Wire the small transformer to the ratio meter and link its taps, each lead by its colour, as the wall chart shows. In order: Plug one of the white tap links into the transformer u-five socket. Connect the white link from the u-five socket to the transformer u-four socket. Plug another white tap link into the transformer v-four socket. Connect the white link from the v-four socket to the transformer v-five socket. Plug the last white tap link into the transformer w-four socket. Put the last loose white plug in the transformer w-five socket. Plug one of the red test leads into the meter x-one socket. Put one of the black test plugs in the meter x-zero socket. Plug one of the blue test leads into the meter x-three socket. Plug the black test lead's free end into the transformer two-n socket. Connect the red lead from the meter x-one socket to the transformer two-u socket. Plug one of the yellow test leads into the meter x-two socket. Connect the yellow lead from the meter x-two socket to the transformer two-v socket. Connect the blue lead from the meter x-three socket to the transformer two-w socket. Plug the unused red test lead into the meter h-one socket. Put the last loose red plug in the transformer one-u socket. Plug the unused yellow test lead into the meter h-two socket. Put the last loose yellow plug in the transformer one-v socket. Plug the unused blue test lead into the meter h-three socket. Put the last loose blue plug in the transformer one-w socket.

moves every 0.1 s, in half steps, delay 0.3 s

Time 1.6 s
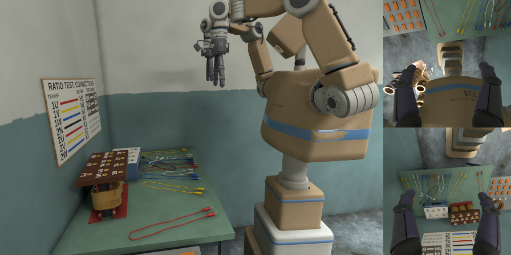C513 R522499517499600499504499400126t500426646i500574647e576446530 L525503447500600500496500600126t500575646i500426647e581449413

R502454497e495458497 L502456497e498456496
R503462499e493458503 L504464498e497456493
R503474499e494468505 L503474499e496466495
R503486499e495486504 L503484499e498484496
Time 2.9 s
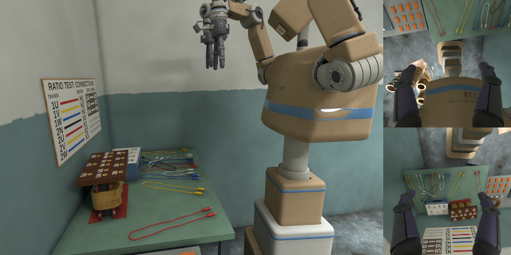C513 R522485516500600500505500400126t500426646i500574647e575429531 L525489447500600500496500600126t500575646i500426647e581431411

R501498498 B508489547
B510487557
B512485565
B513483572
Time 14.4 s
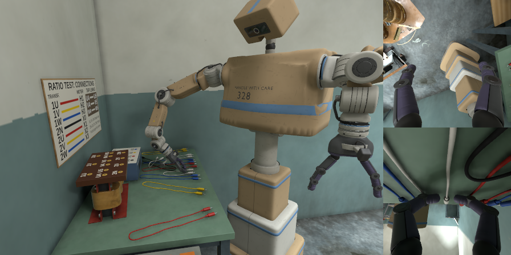C513 R489631535565576504493500600025t500479630i500520630e464525543 L598573377500600500404500528126t500575646i500426647e641479357

R523498501
R516500501
R511500502
hold
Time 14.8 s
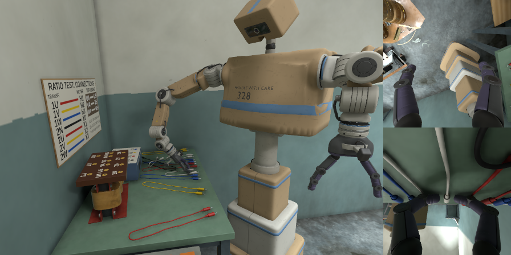C513 R496631535564577504493500600025t500479630i500520630e465524546 L598573377500600500404500528126t500575646i500426647e641479357

hold
Rt500500501
hold
Ri500501501
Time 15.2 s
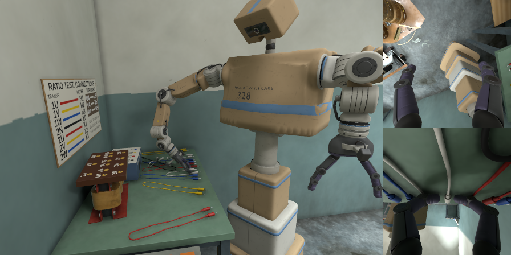C513 R497631535564576504493500600024t500479630i500520630e465524546 L598573377500600500404500528126t500575646i500426647e641479357

hold
Ri500501500
hold
hold
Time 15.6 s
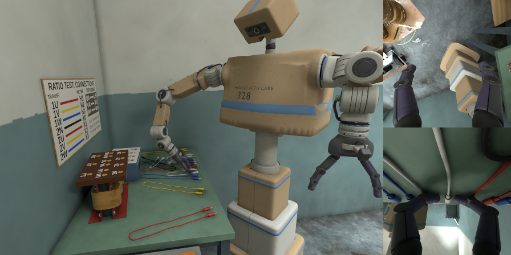C513 R497631535564576504493500600024t500479630i500520631e465524547 L598573377500600500404500528126t500575646i500426647e641479357

hold
Rt500501500i500499500
R502500504t500505500i500495500
R503500507
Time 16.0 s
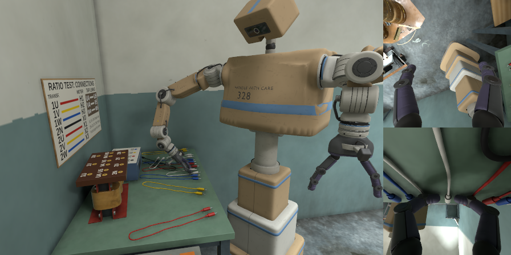C513 R497631535564576504493500600025t500479630i500521630e465524547 L598573377500600500404500528126t500575646i500426647e641479357

Ri500495500
Rt500503500i500495500
Ri500495500
Rt500498500i500495500
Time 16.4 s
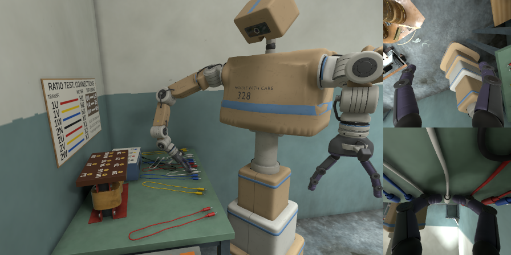C513 R497632536564576504493500600017t500483630i500517630e465524547 L598573377500600500404500528126t500575646i500426647e641479357

Ri500495500
R502498501t500502499i500496498
R500492500t500510495i500487492
R501482498t500517491i500479485
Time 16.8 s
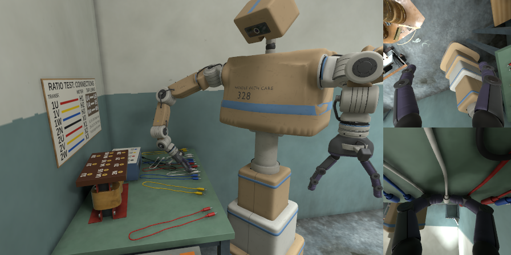C513 R497632536564576504493500600011t500483629i500511630e465524547 L598573377500600500404500528126t500575646i500426647e641479357

R501470498500502500500t500514493i500482488
R501458498501504498500t500509495i500486492
R497450493507512497500t500507496i500489493
R494444488511522495500t500508495i500487492
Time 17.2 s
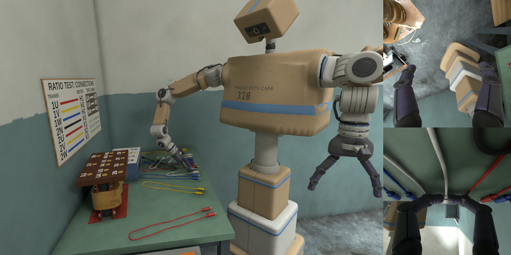C513 R497629536564577504493500600007t500486629i500510630e465523548 L598573377500600500404500528126t500575646i500426647e641479357

R491446482513532495500t500510494i500485490
R488448475517540492500t500511493i500482488
R486448471521546490500t500513492i500480486
R486448471521548490500t500514491i500478484
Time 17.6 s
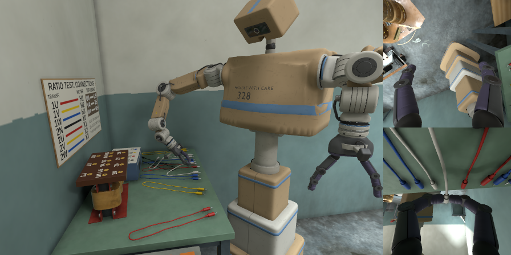C513 R495619534566575501505495600007t500487629i500510630e465517553 L598573377500600500404500528126t500575646i500426647e641479357

R483450471520548489500t500516489i500476481
R483452471521548488500
R483452471521546488500t500517489i500474481
R482452470521546488500
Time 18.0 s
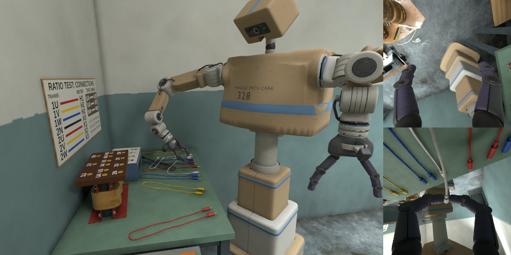C513 R492608527568572489537479590007t500487629i500511630e466511558 L598573377500600500404500528126t500575646i500426647e641479357

R482452470520546485500t500514491i500478485
R482452470521548483500t500510494i500483489
R482452470521546483500t500509495i500485491
R482452470520546482500t500508495i500487492
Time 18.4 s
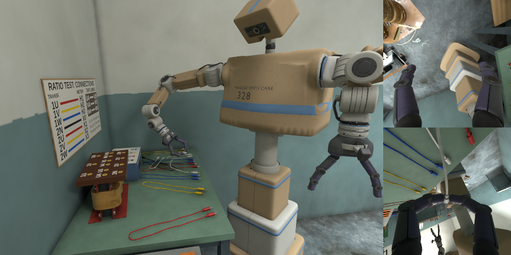C513 R487598521568569476563462568007t500487630i500511631e467508562 L598573377500600500404500528126t500575646i500426647e641479357

R479452471521546480500
R479452471519546479500
R479452471519546479500
R477450470520546478500
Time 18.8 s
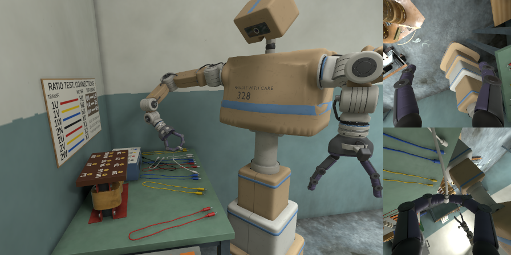C513 R483588514566565463575445536007t500487630i500510631e469505566 L598573377500600500404500528126t500575646i500426647e641479357

R476452471519544476500t500509495i500486491
R476454471519544476500t500508495i500487492
R476454471520544475500
R476456471519544472500t500509495i500486491
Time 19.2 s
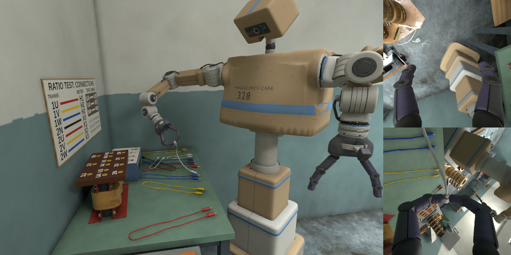C513 R477578507562562451572430502007t500487630i500510631e472502570 L598573377500600500404500528126t500575646i500426647e641479357

R475462473519544472500t500511494i500483489
R477468474519542472500t500510494i500484490
R477476474521542473500t500511494i500483489
R478484475520540475500t500512492i500481487
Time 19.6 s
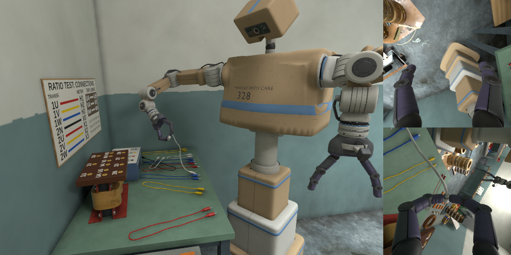C513 R470569500555558440549420467007t500487630i500510631e474499573 L598573377500600500404500528126t500575646i500426647e641479357

R486490485511526484500t500514491i500478485
Rt500516489i500476482
Rt500512492i500480486
Rt500509495i500486491
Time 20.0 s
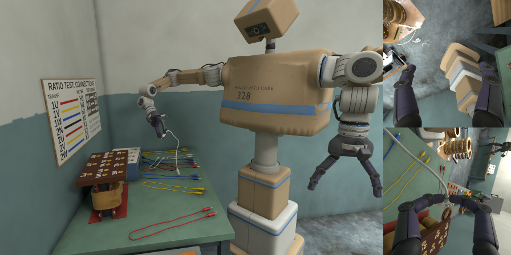C513 R466565495548558434524419447007t500487630i500511631e475499573 L598573377500600500404500528126t500575646i500426647e641479357

R503498499t500508496i500487492
Rt500508495
R498496496505506496500
R489494488513522485500
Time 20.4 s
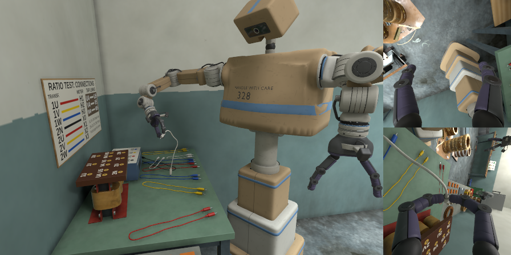C513 R465565495548558434524419447007t500487630i500510631e475499574 L598573377500600500404500528126t500575646i500426647e641479357

R480492479519534476500
R477490474519540472500
R475490473519542472500
R477492474519542469500t500510494i500485490
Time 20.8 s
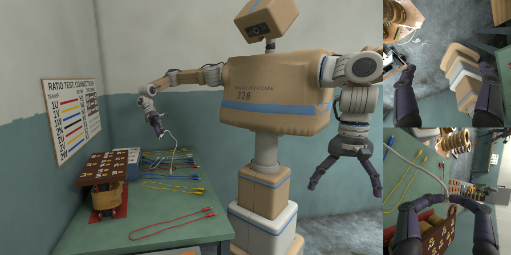C513 R463565493545558432508422438007t500487630i500510631e474499573 L598573377500600500404500528126t500575646i500426647e641479357

R475492476518542471500t500512493i500482488
R475492476518542471500t500513491i500479485
R475492476516542470500t500515490i500477483
R475492476516542470500t500516489i500475481
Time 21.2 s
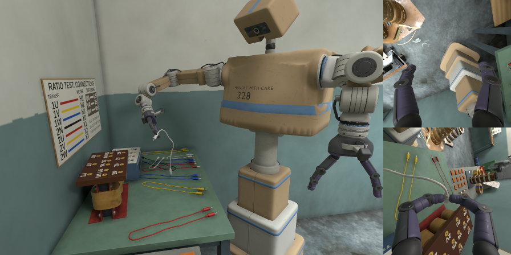C513 R457564488537559429476432431007t500487630i500510631e474499572 L598573377500600500404500528126t500575646i500426647e641479357

R475492476514544469500t500515490i500477483
R478492475513542470500t500516489i500475481
R478492475512542469500t500515490i500477483
R478492475512544469500t500516489i500475481
